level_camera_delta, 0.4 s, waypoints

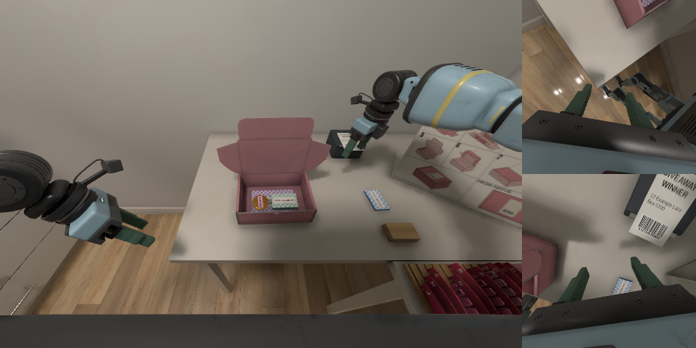R 315 383 457, -8 100 2, 82 5 57, 76. L -262 374 164, 43 90 3, 67 -29 -69, 60. Base. Head 0 48. Camera 517, 0 74 67, 100 0 0

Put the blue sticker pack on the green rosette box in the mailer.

R531522480497533496500 L501500500501500500500 B500500500 E497499
